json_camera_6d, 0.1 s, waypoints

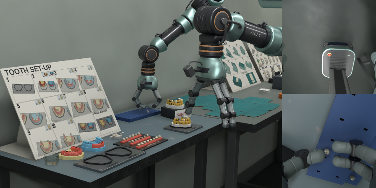R 25 63 1992, -3 98 19, -97 -7 23, 9, tips 0 -14 129, 12 12 130, -12 12 130. L 168 52 1180, -2 98 19, -56 -17 81, 126, tips 0 75 145, 12 -74 147, -12 -74 147. Base. Camera 1293, 2 -98 -19
{"right": {"position": [0.025, 0.063, 1.992], "rotation": [-0.238, 0.178, -0.955, -0.971, -0.069, 0.229], "gripper": 0.009, "thumb": [0.000, -0.014, 0.129], "index": [0.012, 0.012, 0.130], "middle": [-0.012, 0.012, 0.130]}, "left": {"position": [0.168, 0.052, 1.180], "rotation": [-0.826, 0.092, -0.556, -0.564, -0.168, 0.809], "gripper": 0.126, "thumb": [0.000, 0.075, 0.145], "index": [0.012, -0.074, 0.147], "middle": [-0.012, -0.074, 0.147]}, "base": [0.000, 0.000, 0.000]}

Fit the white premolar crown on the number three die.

{"right": {"position": [0.027, 0.065, 1.994], "rotation": [-0.237, 0.178, -0.955, -0.971, -0.069, 0.228], "gripper": 0.009, "thumb": [0.000, -0.013, 0.129], "index": [0.012, 0.012, 0.130], "middle": [-0.012, 0.012, 0.130]}, "left": {"position": [0.167, 0.052, 1.181], "rotation": [-0.826, 0.091, -0.556, -0.563, -0.169, 0.809], "gripper": 0.126, "thumb": [0.000, 0.075, 0.145], "index": [0.012, -0.074, 0.147], "middle": [-0.012, -0.074, 0.147]}, "base": [0.000, 0.000, 0.000]}
